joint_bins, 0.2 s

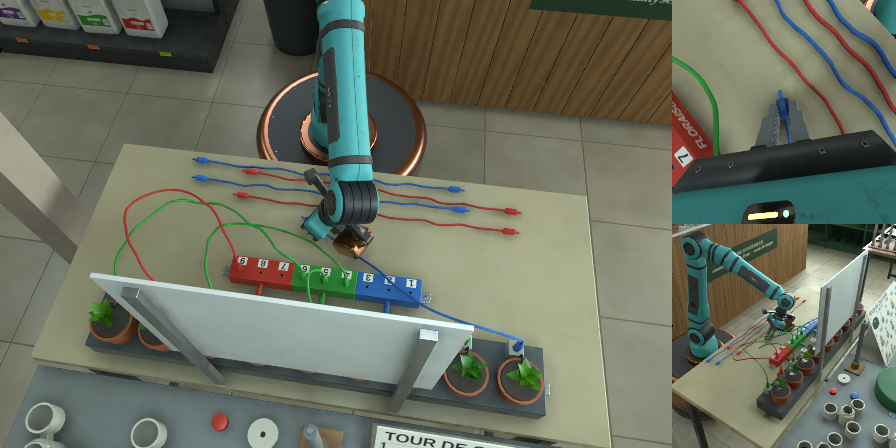R joints -13 4 114 -22 83 -43, 593 34 15, -23 -44 -87, -89 47 0, 15. Camera 1138 201 1023, -48 -10 -87, -17 99 -2

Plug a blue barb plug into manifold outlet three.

127 119 123 136 136 126 0
